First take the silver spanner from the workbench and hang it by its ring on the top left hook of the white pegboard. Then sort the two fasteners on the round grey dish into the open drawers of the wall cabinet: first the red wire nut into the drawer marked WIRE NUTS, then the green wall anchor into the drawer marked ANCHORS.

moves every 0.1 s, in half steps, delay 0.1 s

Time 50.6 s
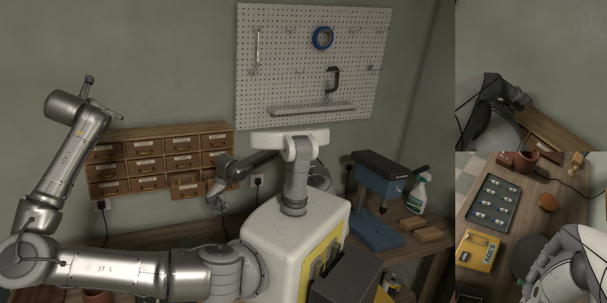C523 R490679517539592501408539496000t518542622i519558624m507548569r489545562e577611550 L398557477545543578584508447104t509510633i525388635m506387635r489387631e397603361

R504390561513470531500
R506404574519474533500
R505418584523478534500
R504434588525482532500
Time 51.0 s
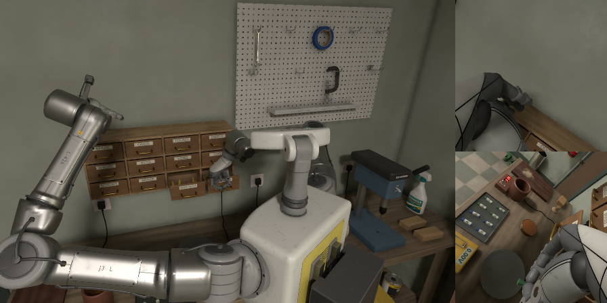C523 R490656531515597517405519477000t518542622i519558624m507548569r489545562e593601546 L398557477545543578584508447104t509510633i525388635m506387635r489387631e397603361

R503450584524486528500
R502466563517492521500
R501480541512496514500
R499490518507498507500
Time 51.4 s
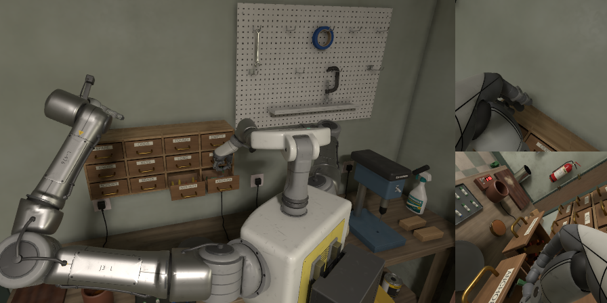C523 R489644549492594533405503468000t518542622i519558624m507548569r489545562e604599542 L398557477545543578584508447104t509510633i525388635m506387635r489387631e397603361

R499494504
hold
hold
R503500496
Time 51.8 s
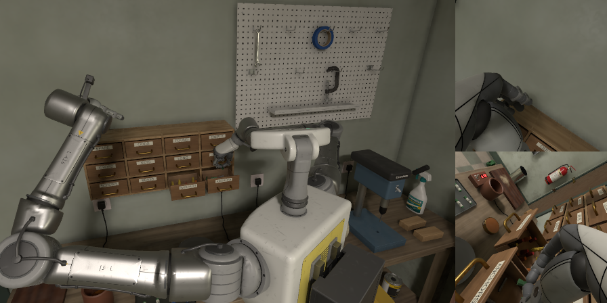C523 R489643552489593536406501467000t518542622i519558624m507548569r489545562e606599542 L398557477545543578584508447104t509510633i525388635m506387635r489387631e397603361

hold
R503500496
hold
R501500496
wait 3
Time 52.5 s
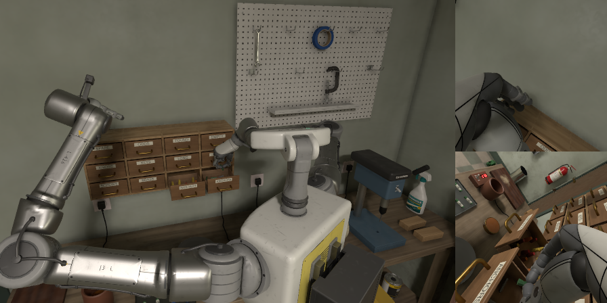C523 R489644552489593536406501467000t518542622i519558624m507548569r489545562e606600542 L398557477545543578584508447104t509510633i525388635m506387635r489387631e397603361

R505512507502500502500
R510528516506502503500
R510542524508504503500
R508552528506504503500
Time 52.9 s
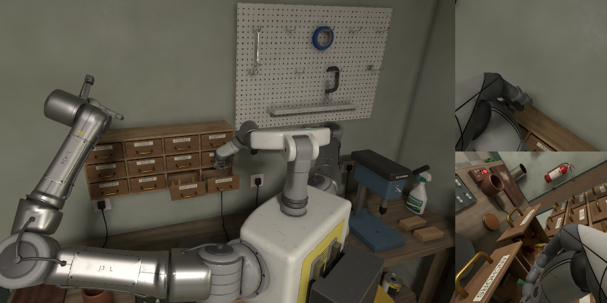C523 R490648554488592538405501468000t518542622i519558624m507548569r489545562e607601542 L398557477545543578584508447104t509510633i525388635m506387635r489387631e397603361

R502554525504504503500e497520506
R496550522
R495544517
R495540515
